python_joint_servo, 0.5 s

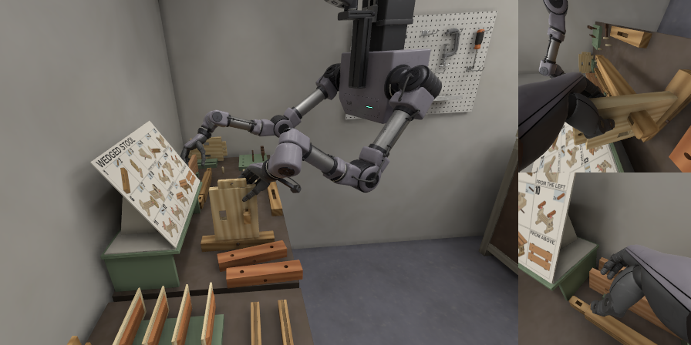R joints 49 6 61 24 -69 14, 743 -246 978, 7 47 -88, 99 -14 1, 53, tips 15 13 124, 24 81 125, 5 81 125, -14 82 121, -35 82 109. L joints 34 4 93 52 -95 -108, 635 152 992, 67 -23 -71, 36 93 3, 18, tips 15 -29 124, 22 -63 125, 5 -63 125, -12 -62 121, -31 -59 109. Torso joints 624. Base. Camera 854 906 1416, -31 -86 -40, -93 36 -5
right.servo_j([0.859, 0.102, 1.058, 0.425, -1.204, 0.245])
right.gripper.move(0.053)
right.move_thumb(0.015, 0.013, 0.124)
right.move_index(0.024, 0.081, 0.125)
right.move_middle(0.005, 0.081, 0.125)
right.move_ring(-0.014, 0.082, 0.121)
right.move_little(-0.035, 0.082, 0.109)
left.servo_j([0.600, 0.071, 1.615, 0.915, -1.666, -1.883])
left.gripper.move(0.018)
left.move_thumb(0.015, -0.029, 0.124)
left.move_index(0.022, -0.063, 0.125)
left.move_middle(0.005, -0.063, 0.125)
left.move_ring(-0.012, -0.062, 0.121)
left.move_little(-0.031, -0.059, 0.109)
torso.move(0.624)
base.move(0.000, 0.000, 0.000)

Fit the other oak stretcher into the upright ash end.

right.servo_j([0.671, 0.157, 1.191, 0.250, -1.171, 0.318])
right.move_index(0.023, 0.081, 0.125)
right.move_ring(-0.013, 0.081, 0.121)
right.move_little(-0.035, 0.081, 0.109)
left.servo_j([0.599, 0.073, 1.615, 0.920, -1.662, -1.882])
left.gripper.move(0.003)
left.move_thumb(0.019, -0.055, 0.115)
left.move_index(0.021, -0.049, 0.120)
left.move_middle(0.005, -0.057, 0.123)
left.move_ring(-0.012, -0.055, 0.118)
